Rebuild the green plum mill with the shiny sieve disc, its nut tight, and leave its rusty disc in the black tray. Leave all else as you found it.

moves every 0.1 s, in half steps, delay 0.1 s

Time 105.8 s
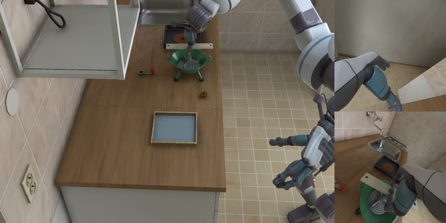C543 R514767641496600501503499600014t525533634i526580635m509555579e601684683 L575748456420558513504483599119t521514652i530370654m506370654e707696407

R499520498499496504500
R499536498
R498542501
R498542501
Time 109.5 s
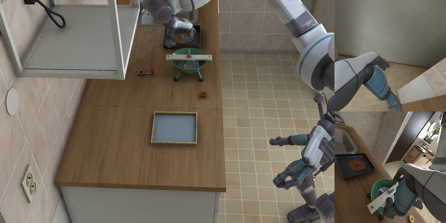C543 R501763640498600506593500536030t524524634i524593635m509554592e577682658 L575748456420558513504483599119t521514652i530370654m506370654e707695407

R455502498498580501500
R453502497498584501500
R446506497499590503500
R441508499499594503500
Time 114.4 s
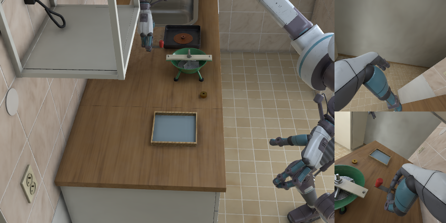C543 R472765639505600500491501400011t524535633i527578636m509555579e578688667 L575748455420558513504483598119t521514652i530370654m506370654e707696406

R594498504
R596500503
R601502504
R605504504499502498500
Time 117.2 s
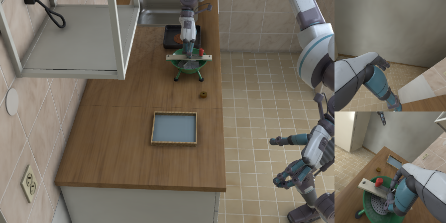C543 R513777640502600495487495401011t525535633i527578636m509555579e611683688 L575747456420558513504483599119t521514652i530370654m506370654e707695407

R501508502
hold
Rt502514495i502484492
hold
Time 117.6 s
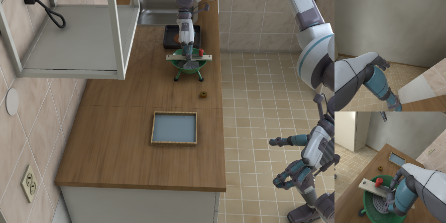C543 R513779640505600499487500401011t524535633i527578636m509555579e610682686 L575748456420558513504483599119t521514652i530370654m506370654e707695407

hold
R500504500
R500508500
hold
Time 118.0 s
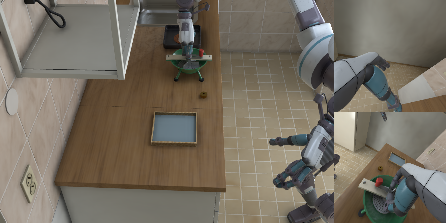C543 R513779640505600499487500401011t525535633i526578636m509555579e610682686 L575748455420558513504483599119t521514652i530370654m506370654e707695407

hold
hold
Rt501507497i502492496
Rt500501500i500499500
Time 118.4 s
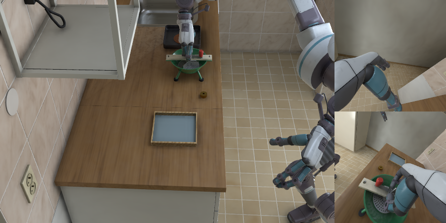C543 R513779640505600499487500401011t525535633i526578636m509555579e610682686 L575748456420558513504483599119t521514652i530370654m506370654e707695407

R500500500t500499500i500501500
hold
Rt500499500i500501500
R500498500t500498500
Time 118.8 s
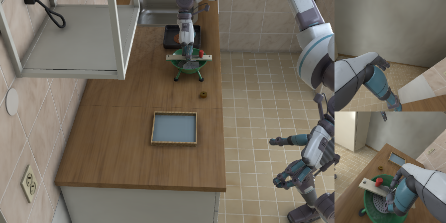C543 R513779640505600499487500401014t525533634i526580636m509555579e610682686 L575748456420558513504483599119t521514652i530370654m506370654e707695407

R500490500t500494501i499505500m500500501
R500478500t500491500i499511499m500499506
R500458500t499490502i499511499m500500507
R500442500t496491508i498510504m500500507
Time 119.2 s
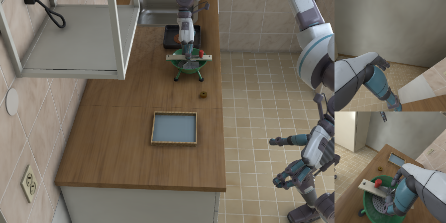C543 R513775640505600499487500401028t525524634i525590635m509555584e611681686 L575748456420558513504483599119t521514652i530370654m506370654e707695407

R500440500i498507506m500500507
R502452499t498498503m500499506
R500474500
Rt501501498m500500502
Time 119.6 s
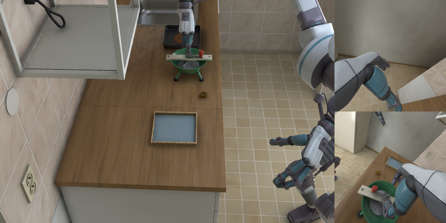C543 R513765640505600499487500401036t522519640i523597641m509554592e614677684 L575748455420558513504483599119t521514652i530370654m506370654e707695407

hold
hold
hold
Rt501497504i500504505m499500506
Rt502488510i503515511m498507527
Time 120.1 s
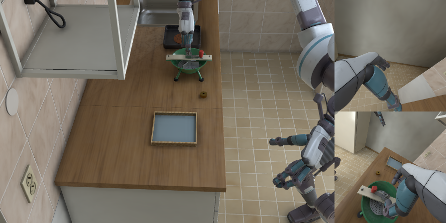C543 R513765640505600499487500401036t523520640i523597642m509554593e614678684 L575748456420558513504483599119t521514652i530370654m506370654e707695407

Rt500477513i506525512m498535552
Rt495473508i506522507m501565551
Rt499481502i506511502m502560529
Rt499490499i505506499m501541507
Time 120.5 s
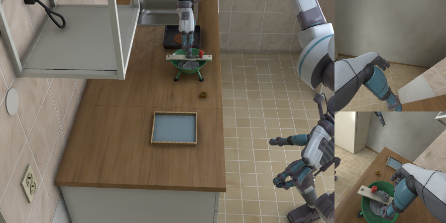C543 R513765640505600499487500401102t521492653i529626655m508603653e614678684 L575748456420558513504483599119t521514652i530370654m506370654e707695407

Rm501518500
Ri502503499
hold
hold
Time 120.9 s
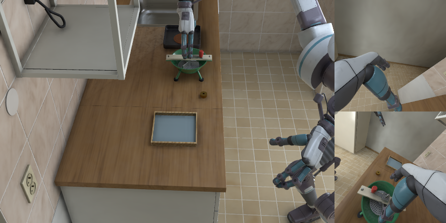C543 R513765640505600499487500401119t521486652i534628654m509630654e614678684 L575748456420558513504483599119t521514652i530370654m506370654e707695407

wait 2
R500494500t500506501i500498500m500498500
R501488497500496500500t500510501i500495500m500495500
R504476486500474500500t500512501i500493500m500491500
R509470471500450500500t500511500i501494498m500490500
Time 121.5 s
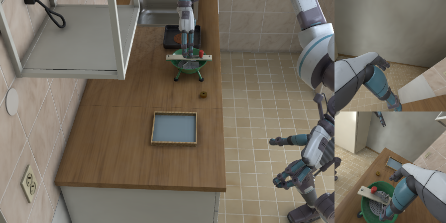C543 R513762639505600499494500400106t522496653i533620656m509625654e613678683 L575747456420558513504483599119t521514652i530370654m506370654e707695407

R514476455500440500500t500510500m500490500
R519488443500440500500t500510500i500495499m500490500
R524498435500440500500t500510500i500493500m500489500
R526502434500440500500t500511500i500490500m500489500
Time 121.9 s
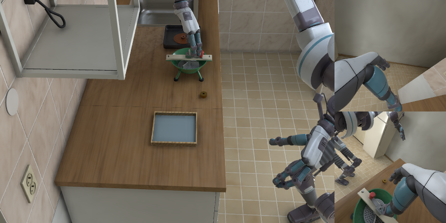C543 R517759628504600501536500407082t522509653i534612654m509611654e604681681 L575748456420558513504483599119t521514652i530370654m506370654e707695407

R524506435500440500500t500511500i500490500m500489500
R524512433498440501500t500510500i500490500m500489500
R527524423498430501500t500508500i500490500m500489500
R530538416498418501500t500501500i500490500m500495500
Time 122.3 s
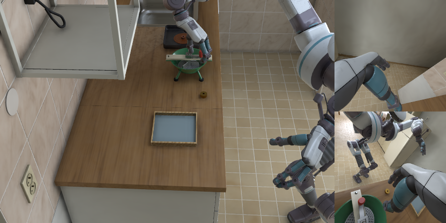C543 R522762614502600502574500433056t522522653i534599654m509597654e593682675 L575747456420558513504483599119t521514652i530370654m506370654e707695407

R530556416500412500500t500501500i500495500m500495500
R526570428498412501500t500498500i500501500m500499500
R520580447497414499500t500506500i500498500m500496500
R514580466497418499500t499500500i500498500m500499500
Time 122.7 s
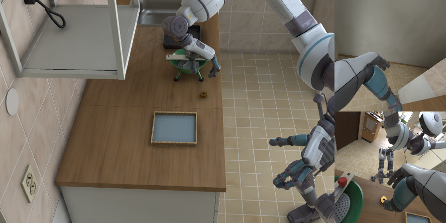C543 R528778598500600502600500498048t522524653i534593654m509592654e578684663 L575748455420558513504483599119t521514652i530370654m506370654e707695407

R508570480498426501500t500502500i500499500m500499500
R504556492498434501500i500499500
R503538497498442501500
R502524499500452500500
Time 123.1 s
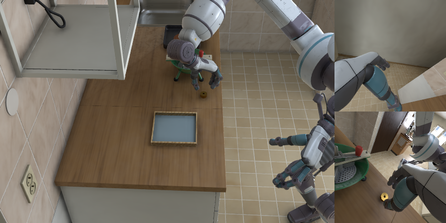C543 R528788596500600500592500539047t521524653i534592654m509592654e571687656 L575748456420558513504483599119t521514652i530370654m506370654e707695407

R500510500500472500500
R500504500
hold
hold
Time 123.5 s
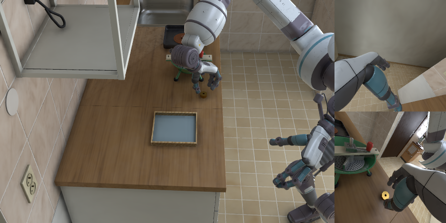C543 R528789596500600500586500551047t521524653i534592654m509592654e570687655 L575748456420558513504483599119t521514652i530370654m506370654e707695407

R497514503t500501500i500499500m500499500
R493528504t500505500i500495500m500495500
R493534504
R496530501t500504500i500495500m500495500e485522507
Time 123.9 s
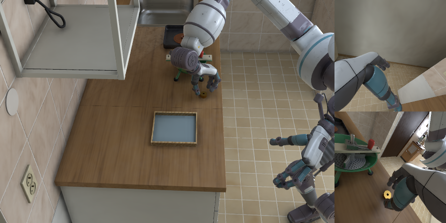C543 R527794596500600500586500550039t522528653i534588654m509588654e568689654 L575748456420558513504483599119t521514652i530370654m506370654e707695407

R500522500t500504500i500496500m500495500e486528515
R502516499t500504500i500496500m500495500e489528517
Rt500504500i500496500m500495500
Rt500504500i500496500m500495500
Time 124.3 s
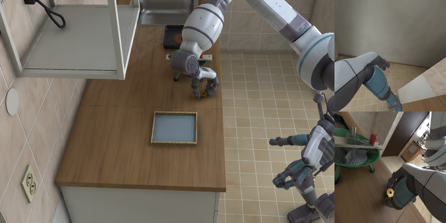C543 R528798597500600500586500550030t522532653i534583654m509581654e566694657 L575748456420558513504483599119t521514652i530370654m506370654e707696407

Rt500504500i500496500m500495500
R500500500t499500500i500495500m501500500
Ri500495500m500501499
Ri500495500
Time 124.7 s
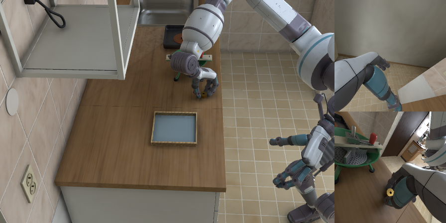C543 R528798596500600500586500550026t521532654i534577655m509581654e566694657 L575748456420558513504483599119t521514652i530370654m506370654e707696407

Rt501506499i500499500m500497499
R500498500t502512498i499498499m500495499
R500496500t501511498
R500492500t501511497i499496498m499495498
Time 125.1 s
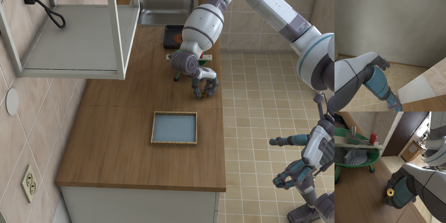C543 R528797596500600500586500550024t522535653i534577655m509580654e566694657 L575748456420558513504483599119t521514652i530370654m506370654e707696407

R500482500t501511497i499495498m499493498
R499458503t501512497i499494498
R498430505
R495400516500498500500t501514496i499494498m500492497
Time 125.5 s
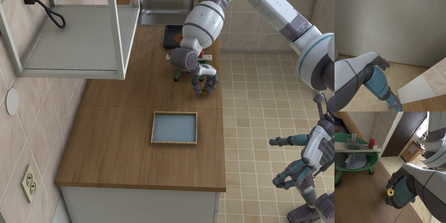C543 R527786597500600500586500550023t522535653i533577654m509580655e569691658 L575748456420558513504483598119t521514652i530370654m506370654e707696407

R490384533500496500500t501515496i499493498
R481386557500490500500t501517496i499492498m500491497
R473402577502478499500
R466430587502456499500e544480529
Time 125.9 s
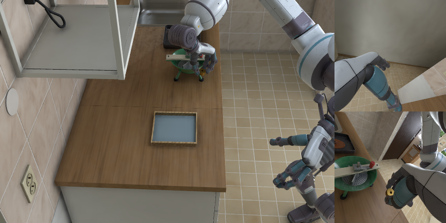C543 R524766608500600500582500557022t522536653i534577654m509580655e578687665 L575748455420558513504483598119t521514652i530370654m506370654e707696406

R466456587502436499500t501517495m500491496e555458513
R473474577503420501500e564450508
R480482564503412501500e562472527
R483490554503408501500e563486542
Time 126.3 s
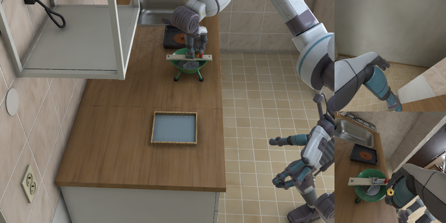C543 R518759625501600499535501594022t522536653i534577654m509580654e590680670 L575748455420558513504483598119t521514652i530370654m506370654e707696406

R484496548503406501500e561508562
R486500541503404503500e571510565
R488502534503406501500e573524572
R492502526501412502500e566548583
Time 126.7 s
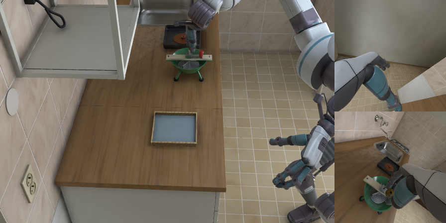C543 R515758633501600500477500597022t522536653i534577654m509580654e604682683 L575748456420558513504483598119t521514652i530370654m506370654e707696406

R493502522501418502500
R492504520501424502500
R493506517501428502500
R496506512499436503500
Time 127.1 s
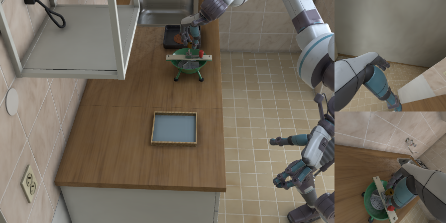C543 R514759637501600501429500571022t522536653i534577654m509580654e614698700 L575748456420558513504483598119t521514652i530370654m506370654e707696406

R497504510499442503500
R497506510500442500500
R497506510500442500500
R497508510500440500500
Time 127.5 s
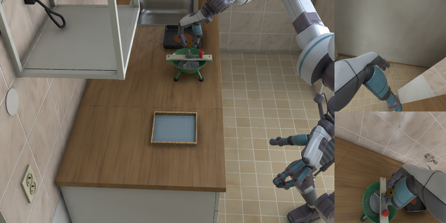C543 R513760639501600501406500535022t521536653i534577654m509580654e622713711 L575748455420558513504483598119t521514652i530370654m506370654e707696406

R498508507500442500500
R499506504501462502500
hold
hold
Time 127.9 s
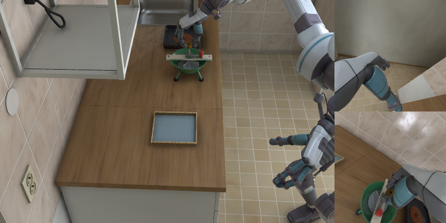C543 R513761640500600501400500507022t521536653i534577654m509580654e626718714 L575747456420558513504483599119t521514652i530370654m506370654e707696407

R499498498
hold
R498506501m499490496
R498512501
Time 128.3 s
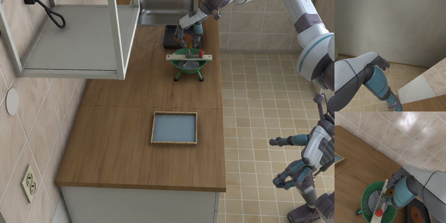C543 R512762640500600501400500508022t521536653i534577654m509579654e626718714 L575748456420558513504483599119t521514652i530370654m506370654e707695407

R497512499
R499510498
R500510500
R501510502
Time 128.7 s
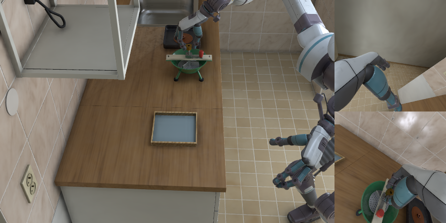C543 R512764640500600501400500508022t521536653i534577654m509579654e626719714 L575748456420558513504483599119t521514652i530370654m506370654e707695407

R500508500
R500508500
R499508498
hold
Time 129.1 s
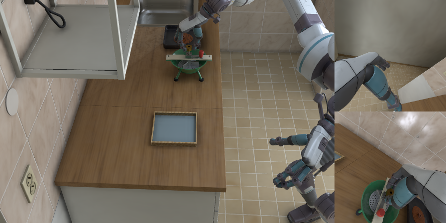C543 R512766640500600501400500508022t521535653i534576654m509579654e626719714 L575747456420558513504483599119t521514652i530370654m506370654e707695407

hold
hold
R500510500
R500520500
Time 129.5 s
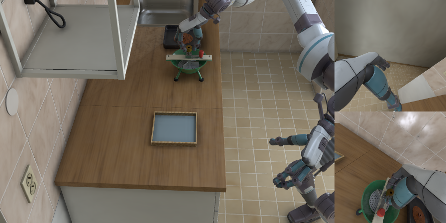C543 R512767640500600501400500508022t521535653i533576654m509579654e626719714 L575747456420558513504483599119t521514652i530370654m506370654e707695407

R499522498
R499514498
hold
R499502498
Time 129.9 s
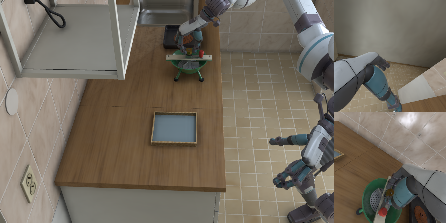C543 R512770640500600501400500508022t521535653i533576654m509579654e627719714 L575748456420558513504483599119t521514652i530370654m506370654e707695407

hold
hold
R499500498497532499500e470520500
R499500498497564499500
R497500499500578500500t504517496i499494498
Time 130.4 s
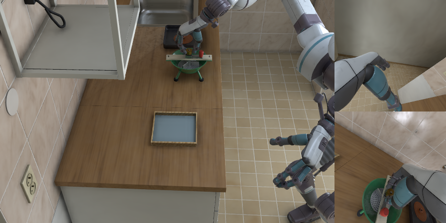C543 R512770640500600499404500529022t520535653i533576654m509579654e622721714 L575747456420558513504483599119t521514652i530370654m506370654e707695407

R499500496502570499500
R499500496502560499500
R499500498502554499500
R499500498500554500500
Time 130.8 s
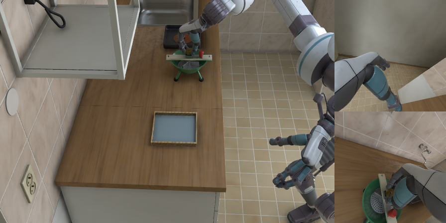C543 R512770640500600500427500568022t521535653i534576654m509579654e609720709 L575747456420558513504483599119t521514652i530370654m506370654e707695407

R501500497500558500500e464422451
R501500497499562498500e474382431
R501500496501562497500e470388426
R499500496502568499500
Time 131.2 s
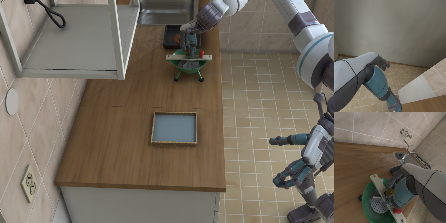C543 R512770640500600500467500594022t522537653i534578654m509580654e602702698 L575748455420558513504483599119t521514652i530370654m506370654e706695407

R499500498500586500500
R500500500497602499500t502515496i499491498m499488496
R499500498499610498500
R499500498499614498500
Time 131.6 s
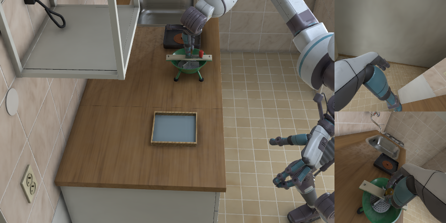C543 R512770640500600500538500593021t522537653i535577655m508579654e591691683 L575748456420558513504483599119t521514652i530370654m506370654e706695407

R499500498499616498500e454478440
R499500498499616498500e471462434
R501500497499616498500e482466447
R501498497500616500500
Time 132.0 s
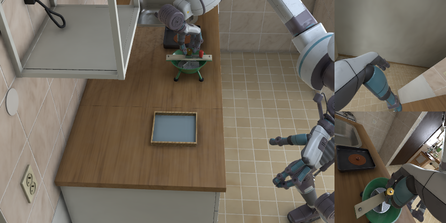C543 R512770640500600501590500544021t523537653i535578655m508578654e584685671 L575747456420558513504483599119t521514652i530370654m506370654e707695407

R499500498498612501500
R499500498496608501500t499515495i497491496m500492496e511514526
R499498498496608501500
R499500498496612501500
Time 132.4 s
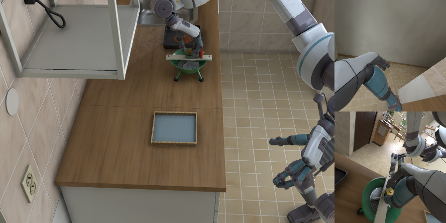C543 R512770640500600501594501467021t523536653i534577654m508577653e587686674 L575748456420558513504483599119t521514652i530370654m506370654e707696406

R499498496496614501500
R501498496496616501500
R499498496496616501500
R499498496496616501500
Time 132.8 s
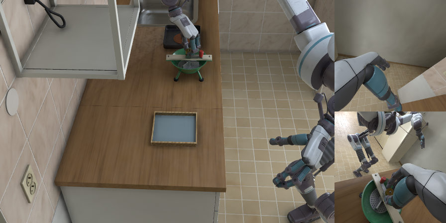C543 R512771640500600501540501408021t523535653i534577654m508576653e601682681 L575747456420558513504483599119t521514652i530370654m506370654e707696406

R499498498499616503500t498517496i499492498m500494498e601452510
R499498498499616503500e607470523
R499498498497614503500e604464507
R499498498497608503500
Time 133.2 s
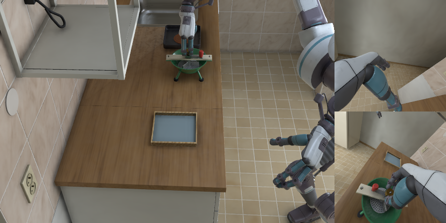C543 R513771640502600501459501409021t520534653i534575654m508577653e621673682 L575748456420558513504483598119t521514652i530370654m506370654e707696406

R499498498499574504500e552442448
hold
Rt503517496m500492497
hold
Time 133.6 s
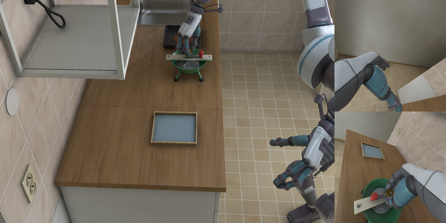C543 R513770640500600501431501427021t519534653i534575654m508577654e628666675 L575748455420558513504483598119t521514652i530370654m506370654e707696406

Rt503514497i499496499m500494498
Rt500505499i499498500m500498499
R497498499t499500500i500499500m500501500e502508512
Rt499499500i500500499e503512516
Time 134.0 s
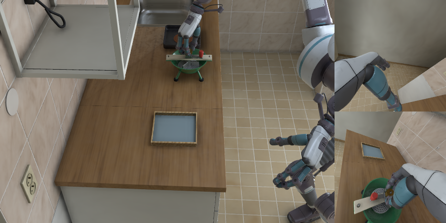C543 R512770640500600500432500427024t520533654i534576654m508578654e628666676 L575748455420558513504483598119t521514652i530370654m506370654e707695407

Rm500501500e504512518
R500498500t499500500i500501500m500501500e503512516
R500496500500500500500t499498499i500503500m500503500e503510516
R500488500t500495499i500509500m500507500e504506507
